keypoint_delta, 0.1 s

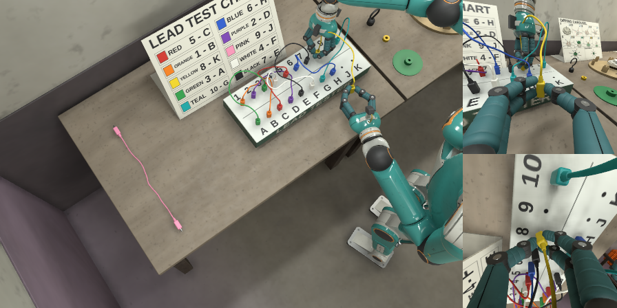R 265 1276 772, -3 97 -23, 78 -12 -61, 1, tips 0 -10 144, 12 12 146, -12 4 146. L 361 1249 620, -20 16 97, 98 0 20, 9, tips 0 14 145, 12 -11 147, -12 -11 147. Base. Camera 1351, 0 95 32, 100 0 0

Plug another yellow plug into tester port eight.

R500508500504499497497501503t500512494i500481491m500499500 L499500500493500499509500503t500490496i500510496m500507497 B500500500
